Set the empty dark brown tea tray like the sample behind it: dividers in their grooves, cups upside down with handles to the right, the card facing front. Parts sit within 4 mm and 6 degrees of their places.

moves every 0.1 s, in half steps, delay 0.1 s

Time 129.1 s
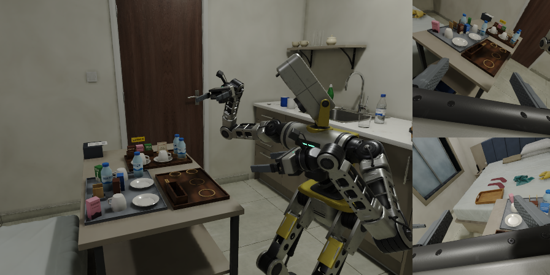C515 R504543558434518427428514568110e536596634 L548581468430529565566493575110e632621425

hold
R500496500 L500496500
R500488500e500488500 L500488500e500488500
R500476500e499478497 L500476500e502476501
R500466500e499468497 L500466500e502464501
R500456500e501456503 L500456500e498458499
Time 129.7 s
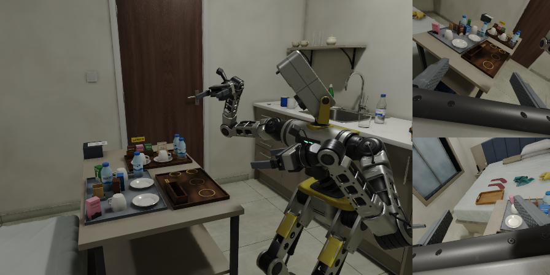C515 R504538558434518427428514568110e536591634 L548576468430529565566493575110e631616425

R500446500e506442510 L500448500e495452497
R500450500e503448506 L500452500e496454498
R500458500e500458500 L500458500e500458500
R500458500e500458500 L500458500e500458500
R500456500e502456501 L500456500e500456500
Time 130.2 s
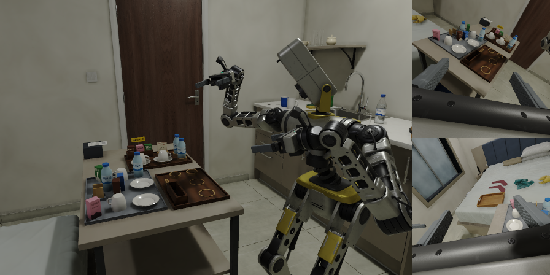C515 R503525558435518427428514568110e537577635 L548563468430529565566492575110e631604424

R500458500e500458500 L500456500e500456500
R500458500e498460499 L500458500e500458500
R500462500e497462496 L500462500e502462501
R500458500e500458500 L500458500e500460500
R500458500e500458500 L500458500e500458500
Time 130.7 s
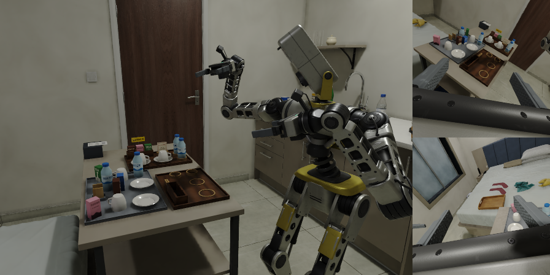C515 R504514558435518427428514568110e537565635 L548552468430529565566493575110e631592424

R500458500e500458500 L500458500e500458500
R500460500e500460500 L500460500e502460501
R500460500e498460499 L500460500e502460501
R500460500e498460499 L500460500e502458501
R500464500e496466495 L500464500e504460500
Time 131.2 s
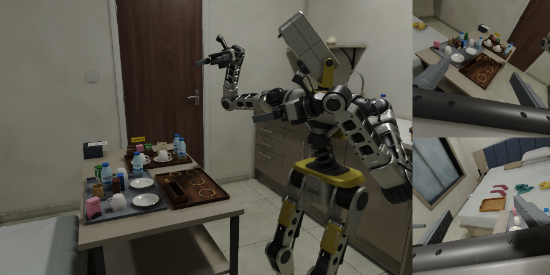C515 R504502558434518427428514568110e537554635 L548540468430529565566493575110e631581425

R500472500e492478489 L500474500e507468504
R500484500e495488493 L500484500e504482502
hold
hold
R500498500 L500498500
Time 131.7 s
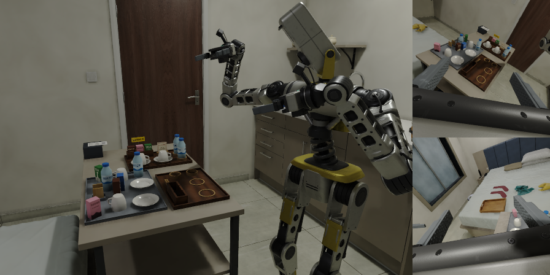C515 R503499558435518427428514568110e536551634 L548537468430529565566493575110e632576425

hold
hold
B500500501
B500500505
B500500512
B500500519
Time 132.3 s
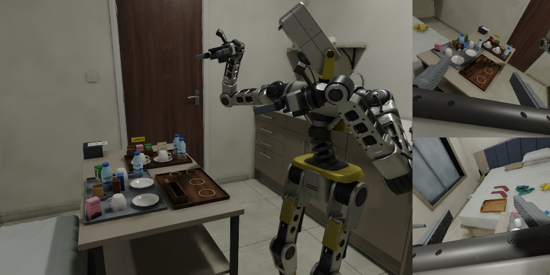C515 R503498557435518426427514567110e535551633 L548537467429529564565493576110e632576425

B500500526
L501500498 B500500533
R501500498 B500500539
B500500544
B500500550
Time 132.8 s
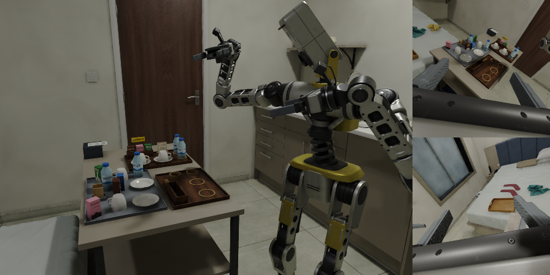C515 R503498539446518418419514557110e523551620 L559537456421529554554493584110e649576427

B500500555
R499498497 B500500560
B500500565
B500500570
L503500499 B500500573
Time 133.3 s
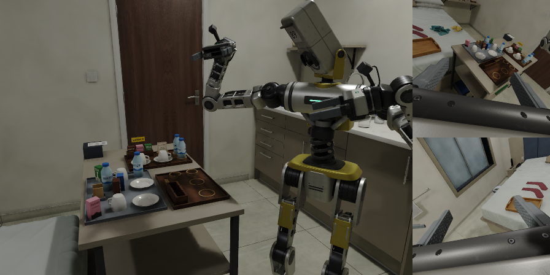C515 R506498510467518408408514536110e508550593 L581537443411529534533493594110e675576435

B500500576
B500500579
B500500581
B500500582
B500500583
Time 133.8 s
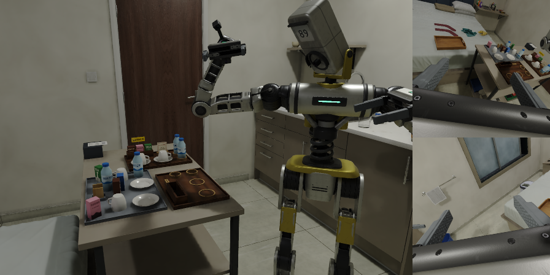C515 R521498475496518402401514507110e498550555 L613537433405529506504493600110e705576454

B500500584
B500500585
B500500584
B500500583
B500500581
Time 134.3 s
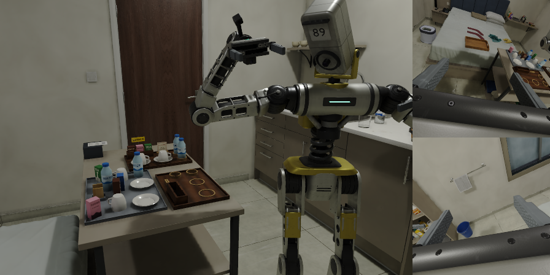C515 R547498445527518405404514476110e500550514 L648537434408529475472493596110e728576482

B500500579
B500500576
B500500573
B500500569
B500500565
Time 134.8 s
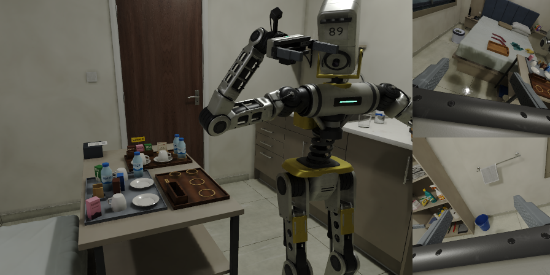C515 R578498426552518417415514450110e513550479 L677537444418529450446493584110e741576513

L498500499 B500500560
R499500502 B500500555
B500500550
B500500544
B500500538
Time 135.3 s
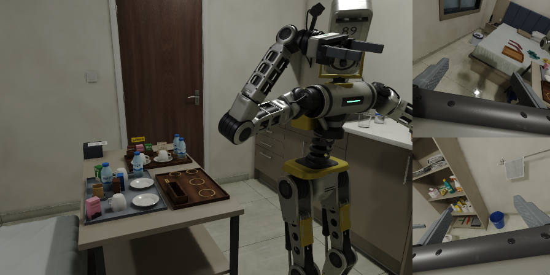C515 R600498419567518428426514435110e525550460 L694537455429529436431493572110e744576533

B500500532
R498500499 L498500499 B500500526
B500500519
B500500512
R497500501 L498500499 B500500506
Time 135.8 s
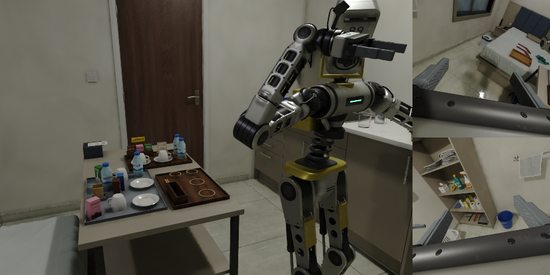C515 R613498417574518435433514427110e536551448 L703537462436529429424493565110e744576547

B496500501
B487500499
B476500500
B465500500
B456500500
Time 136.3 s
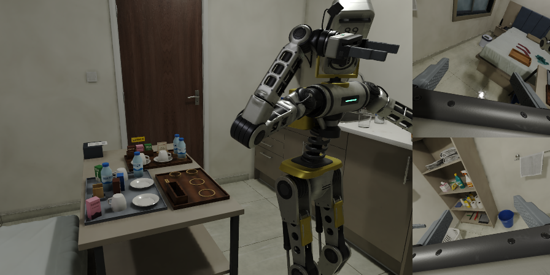C515 R608498424574518436433514427110e531551456 L698537470436529429424492565110e739576554

L499498502 B448500500
B442500500
B437500499
B435500499
B433500500
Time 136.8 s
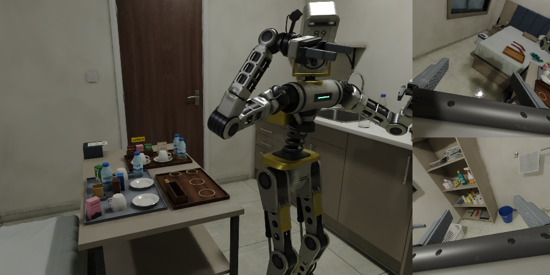C515 R590498451574518435433514427110e513551482 L679537496436529429424493565110e721576581

B434500500
B436500499
B441500499
B447500500
B454500500
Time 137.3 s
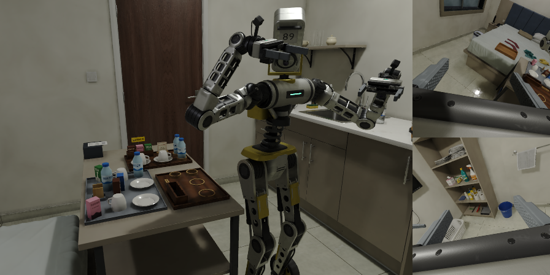C515 R571498479574518435433514427110e494551510 L661536524436529429424493565110e703576608

B462500500
B472500500
B483500500
B493500499
B499500494
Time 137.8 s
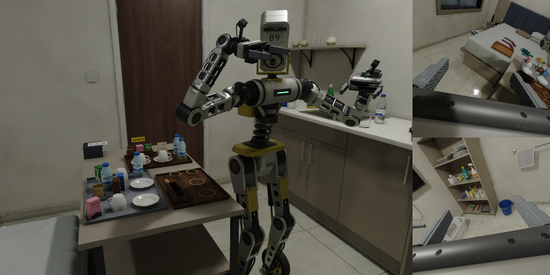C515 R563498491574518435433514427110e487551522 L653536536436529429424493565110e695576620

B501500483
B500500471
R497500501 B500500459
R497500501 L497500501 B500500449
R498500499 L498500499 B500500440
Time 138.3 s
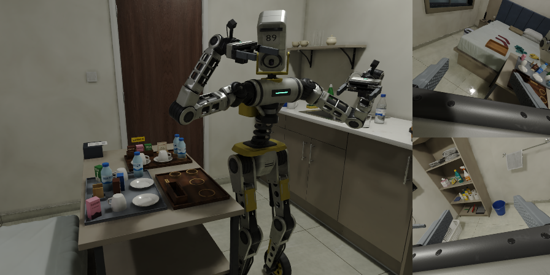C515 R548498493566518427424514436110e477551533 L643537527428529437433493574110e695576605

R497500501 B499500433
L498498499 B499500427
B500500424
B500500423
L500502500 B500500424
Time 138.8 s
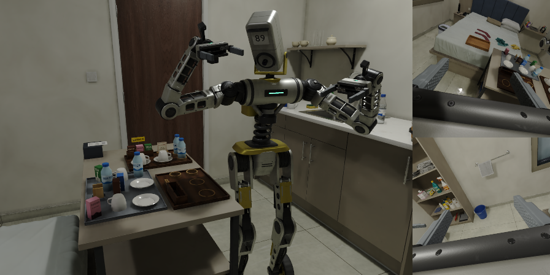C515 R519498504546518413411514456110e462551557 L619536514415529457453493588110e690576580

B500500426
B500500431
B500500438
B500500446
R501500498 B500500455
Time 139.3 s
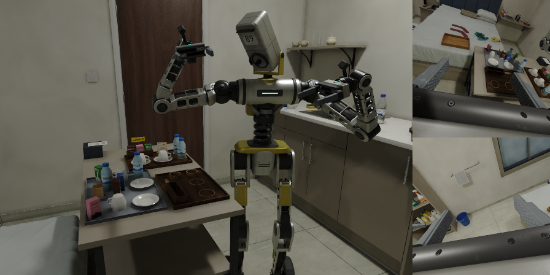C515 R493498523522518404403514481110e450551591 L592537507406529480477492597110e677576552

L503500499 B500500466
B500500478
L503500499 B500500490
R503500499
hold
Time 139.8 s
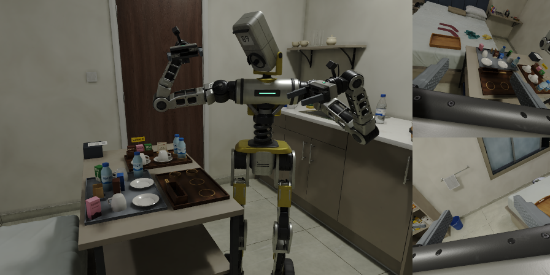C515 R485498532513518403402514490110e449551605 L582537506405529489486493599110e669576541

R501500498 L502500501
hold
L500500500
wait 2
R479524514506508501500 L500500500
R457548529510516503500
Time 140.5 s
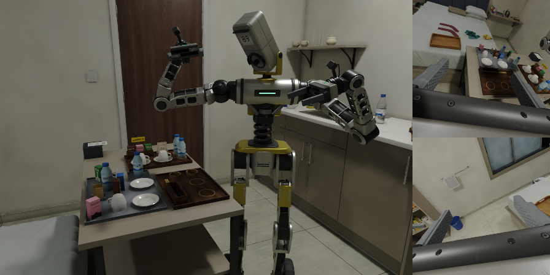C515 R485499532512519403401514491110e449553604 L582537506405529489486493599110e670576541

R443566540514520503500
R435576545519522503500
R433580548520524501500e519560515
R433580550520526501500e518556543
R432580552520526501500e520552556
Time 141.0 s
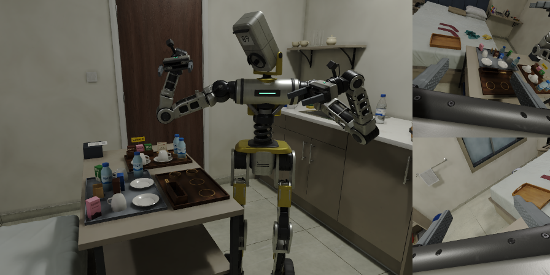C515 R469518543493533406401512512110e454570605 L582537506405529489486492599110e670576541

R432580552521526500476e523550562
R433580550520526497500e529546570
R434578551520526497460e534540577
R434578551520526497500e537534583
R434578551520526497472e542526588
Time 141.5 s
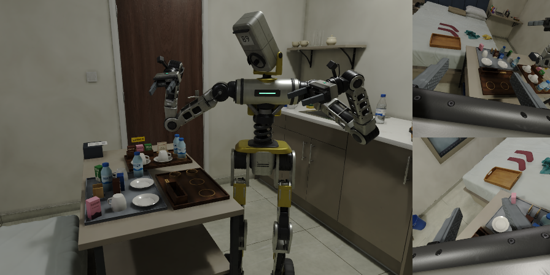C515 R452537556474547416406509534059e461581620 L582537506405529489486492599110e670576541

R435578554518526496500e544516591
R435578554519526494500e545506590
R435578554517528493500e543506568
R436576552517528493500e538512543
R438578553516526491500
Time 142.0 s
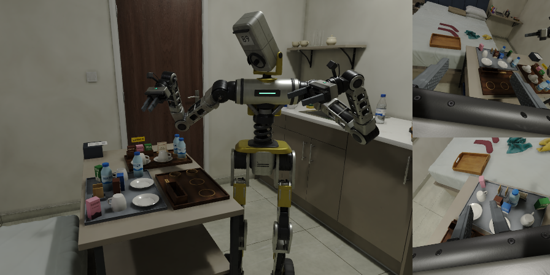C515 R434558570458562433418506557031e473585642 L582537506405529489486493599110e670576541

R438578553516526491500
R438576553516526491500
R438576553515526490500
R440576554516526488500
R442574553513526489500
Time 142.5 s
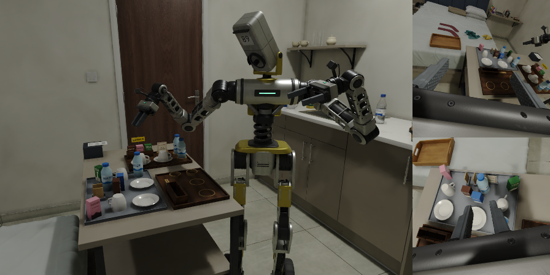C515 R415582586450576457437502577031e480588649 L582537506405529489486493599110e670576541

R450562543510522490500
R462548534509518491500
R479526518
hold
hold
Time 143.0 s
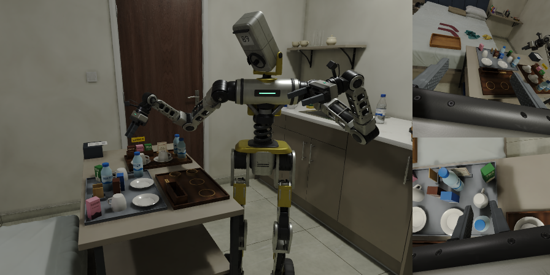C515 R405594595451582471449500586031e480587649 L582537506405529489486493599110e670576541

hold
hold
hold
R510474494501500498500
R523458487502500496511
R544486473504500493500
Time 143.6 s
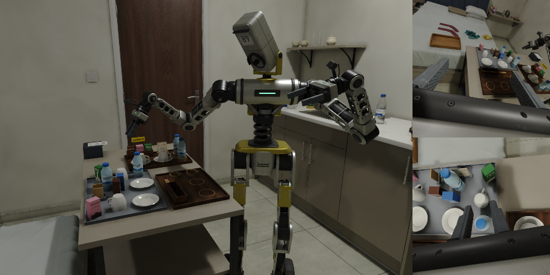C515 R408589594452583471449500586039e478586649 L582537506405529489486493599110e670576541

R563526463505500491540
R571548456505500491540
R573552457505500491539
R573554457506500489500
R568556457506498489500e506496510
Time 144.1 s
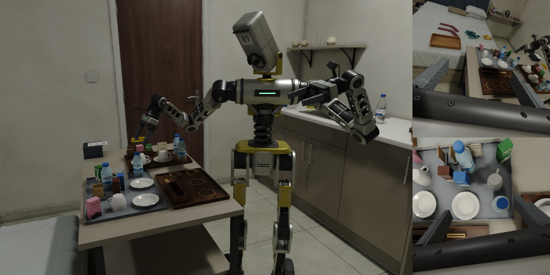C515 R424599584458587475449500586110e481589649 L582537506405529489486493599110e670576541

R565562460505498491500e504492514
R560568464505500491500
R546578473
R530584482500498496500
R518576492502498496500
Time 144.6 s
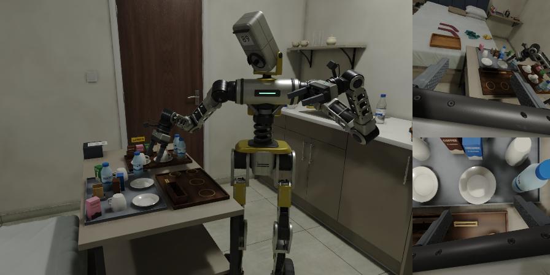C515 R440620574464591479449500586110e486591650 L582537506405529489486493599110e670576541

R509558496
R503532499
hold
hold
hold
R489524494
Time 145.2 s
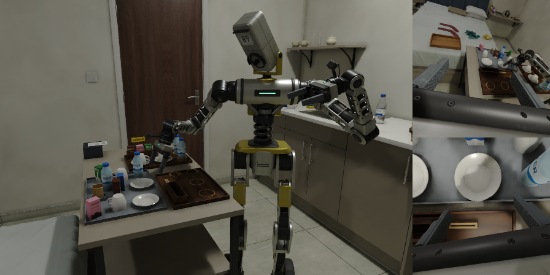C515 R441628574465591479448500586110e488593650 L582537506405529489486493599110e670576541

R481548490
R476558485
R474556484
R473544483
R469530481
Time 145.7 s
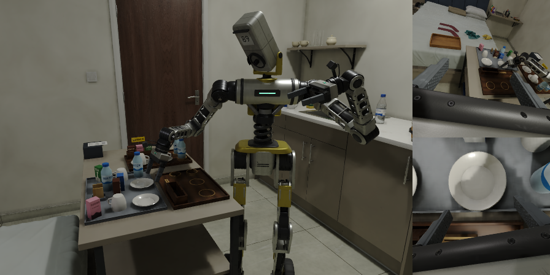C515 R436640571465591479448500586110e488595647 L582537506405529489486493599110e670576541

R471516482
R477508488
R488502493
hold
hold
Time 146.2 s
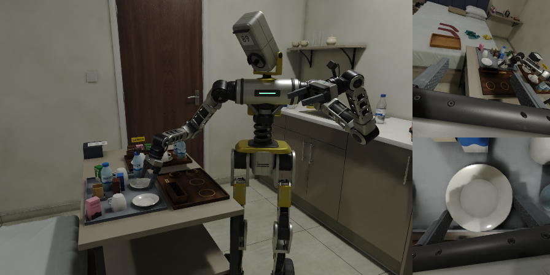C515 R430644567465591479448499586110e484596642 L582537506405529489486493599110e670576541

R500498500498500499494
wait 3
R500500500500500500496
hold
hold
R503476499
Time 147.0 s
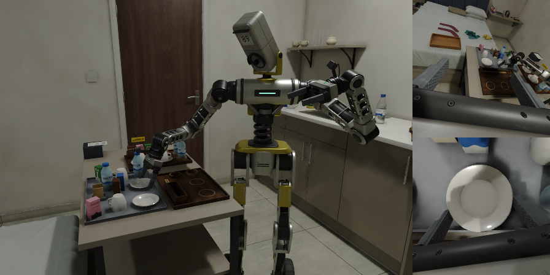C515 R430644567465591479448500586108e484596642 L582537506405529489486493599110e670576541

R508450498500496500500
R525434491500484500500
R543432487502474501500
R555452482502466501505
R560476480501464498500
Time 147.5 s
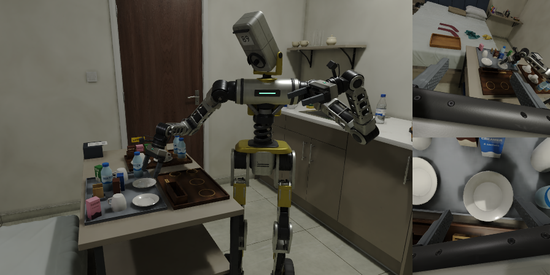C515 R438629564469591473434499575104e481591645 L582537506405529489486493599110e670576541

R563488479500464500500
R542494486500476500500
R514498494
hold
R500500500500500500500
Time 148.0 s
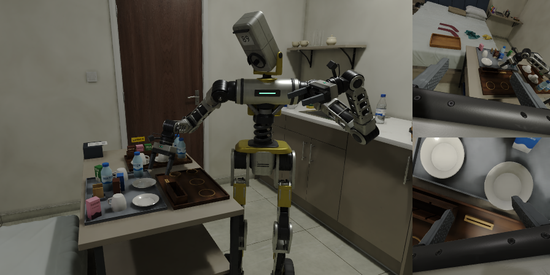C515 R447628561474591469422499562104e481590647 L582537506405529489486493599110e670576541

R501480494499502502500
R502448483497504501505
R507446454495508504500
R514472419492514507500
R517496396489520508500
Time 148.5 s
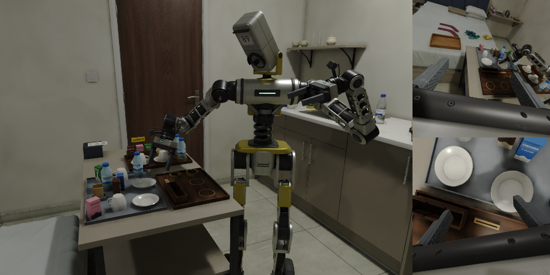C515 R449619551469589467426499567109e475591638 L582537506405529489486493599110e670576541

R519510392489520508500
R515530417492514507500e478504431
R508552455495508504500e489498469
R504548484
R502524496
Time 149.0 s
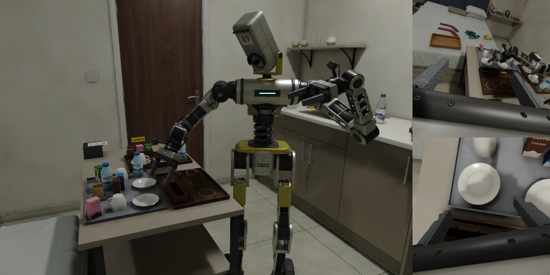C515 R452626534461586467434499576109e471592623 L582537506405529489486493599110e670576541

hold
hold
R500504500
R492524494
R484548487
R480560482
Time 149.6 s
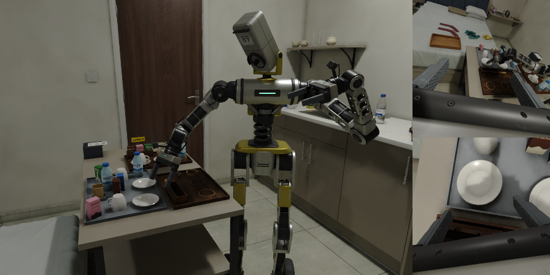C515 R451631533461586466434500575109e472594622 L583537506405529489486493599110e670576541

R478558482
R476546481
R476534478
R476518478
R480506482
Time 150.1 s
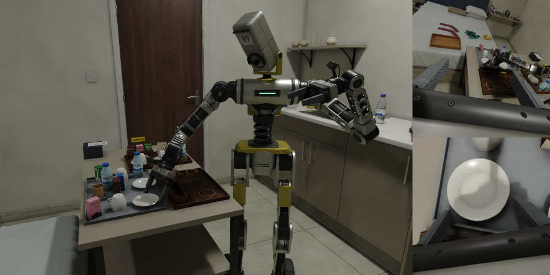C515 R445644528461586466434500575109e474596618 L582537506405529489486493599110e670576541

R488500489
hold
hold
R502500501500500500495
hold
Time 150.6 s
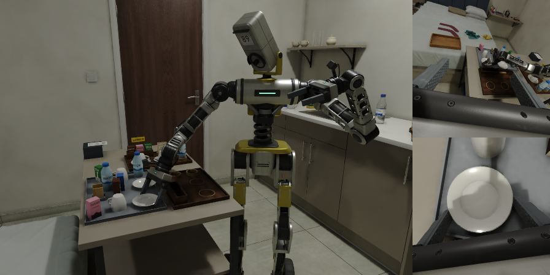C515 R442644525461586466434500575109e473596615 L582537506405529489486493599110e670576541

hold
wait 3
R501476503
R504450505500496500500
R515428515500486500500
R528426528500476500500
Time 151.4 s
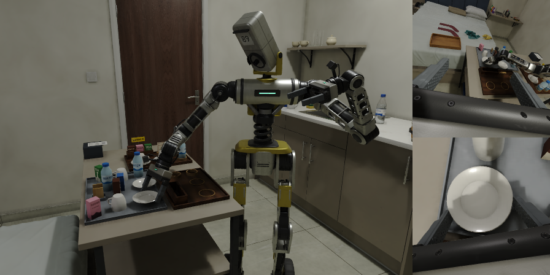C515 R443637526462586465432500574108e470593618 L582537506405529489486493599110e670576541

R538446539500470500500
R545474544500466500500
R547488548500464500500
R549494549500464500500
R551496550500464500500
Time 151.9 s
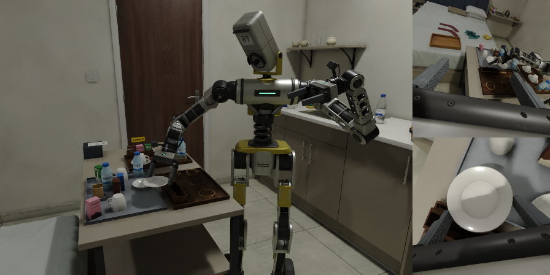C515 R454627537474586455413500550108e468584636 L582537506405529489486492599110e670576541

R550498551500464500500
R550500551500464500500
R550502551500464500500
R550502551500464500500e527474555
R551502552502464501500e542490554
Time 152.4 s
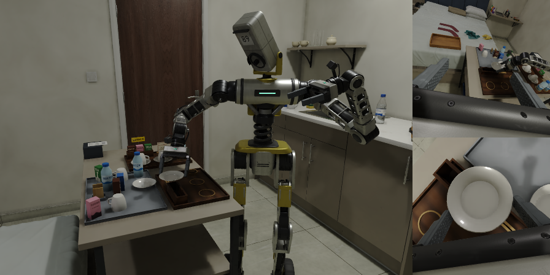C515 R467627550489586449402500521108e472578650 L582537506405529489486493599110e670576541

R551504552502464501500e554500551
R551506554500462500500e560500550
R551506554500462500500e561498546
R551508554500464500500e564500541
R549522553500466500500e564502534
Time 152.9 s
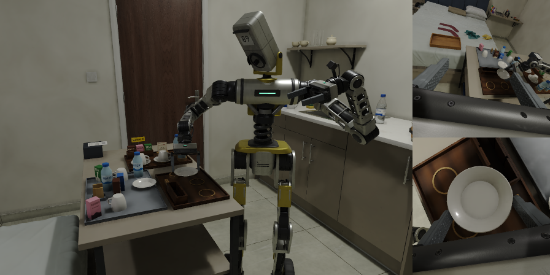C515 R482628566508586449401500483108e490576666 L582537506405529489486493599110e670576541

R544538549500468500500e564508525
R531548535502478501500e555520511
R517548518500488500500e546526499
R507530508500494500500e525518495
hold
